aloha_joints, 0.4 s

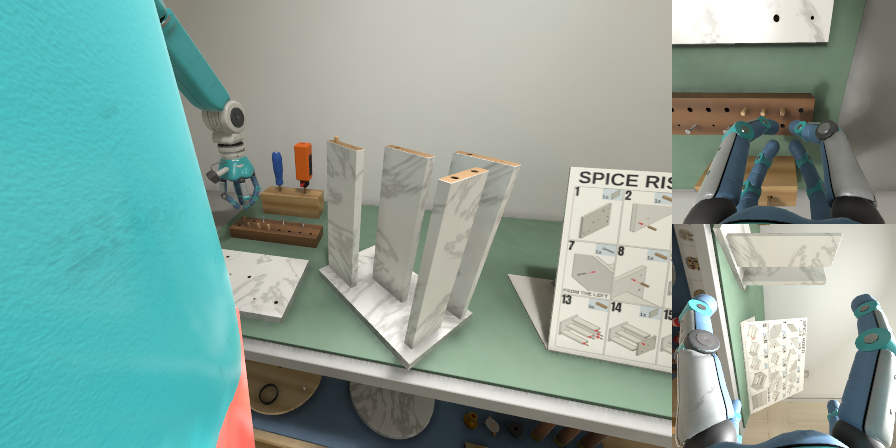R joints -13 22 -28 111 -76 25 133, 351 -80 167, 59 81 -1, 57 -41 71, 126, tips 0 -86 115, 86 0 115, 0 86 115, -86 0 115. L joints 49 98 -111 74 134 -36 -37, 227 729 111, 2 2 -100, -100 -3 -2, 20, tips 0 17 123, 16 0 123, 0 -16 123, -17 0 123. Torso joints 620. Base. Head 59 30. Camera 122 78 399, 45 74 -50, 86 -52 0
[0.858, 1.719, -1.937, 1.297, 2.344, -0.627, -0.642, 0.16, 0.000, 0.017, 0.123, 0.016, 0.000, 0.123, 0.000, -0.016, 0.123, -0.017, 0.000, 0.123, -0.230, 0.378, -0.489, 1.930, -1.320, 0.435, 2.322, 1.00, 0.000, -0.086, 0.115, 0.086, 0.000, 0.115, 0.000, 0.086, 0.115, -0.086, 0.000, 0.115, 0.620, 0.000, 0.000, 0.000, 1.029, 0.522]

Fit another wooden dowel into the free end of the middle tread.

[0.820, 1.675, -1.925, 1.257, 2.384, -0.618, -0.669, 0.15, 0.000, 0.017, 0.123, 0.017, 0.000, 0.123, 0.000, -0.017, 0.123, -0.016, 0.000, 0.123, -0.230, 0.377, -0.489, 1.930, -1.320, 0.435, 2.322, 1.00, 0.000, -0.086, 0.115, 0.086, 0.000, 0.115, 0.000, 0.087, 0.114, -0.086, 0.000, 0.115, 0.620, 0.000, 0.000, 0.000, 1.027, 0.523]
